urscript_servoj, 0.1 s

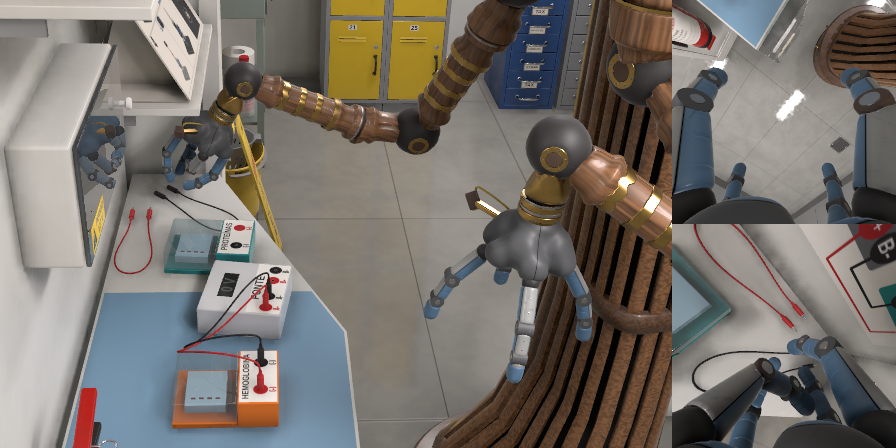R joints 59 23 -51 101 14 -84 94, 746 -462 96, 50 -12 -86, -15 -99 5, 0, tips 0 34 121, 20 0 179, 0 45 179, -20 0 179. L joints -76 -63 102 144 82 -113 106, 373 455 317, 9 -5 -99, -31 -95 2, 195, tips 0 110 179, 110 0 179, 0 -110 179, -110 0 179. Torso joints 485. Base. Camera 910 1438 1127, -23 -82 -52, -97 25 3
servoj([1.0349, 0.4076, -0.8842, 1.7586, 0.2461, -1.4655, 1.6492]) # right
rq_move(255) # right
set_thumb([0.000, 0.034, 0.121]) # right
set_index([0.020, 0.000, 0.179]) # right
set_middle([0.000, 0.045, 0.179]) # right
set_ring([-0.020, 0.000, 0.179]) # right
servoj([-1.3211, -1.0948, 1.7889, 2.5061, 1.4293, -1.9714, 1.8495]) # left
rq_move(0) # left
set_thumb([0.000, 0.110, 0.179]) # left
set_index([0.110, 0.000, 0.179]) # left
set_middle([0.000, -0.110, 0.179]) # left
set_ring([-0.110, 0.000, 0.179]) # left
set_torso([0.485])
set_base([0.000, 0.000, 0.0000])

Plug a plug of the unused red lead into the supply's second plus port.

servoj([1.0283, 0.4456, -0.9000, 1.6934, 0.2765, -1.4329, 1.6566]) # right
set_ring([-0.020, -0.001, 0.179]) # right
servoj([-1.3198, -1.0947, 1.7894, 2.5071, 1.4305, -1.9719, 1.8496]) # left
set_base([0.000, 0.000, -0.0003])
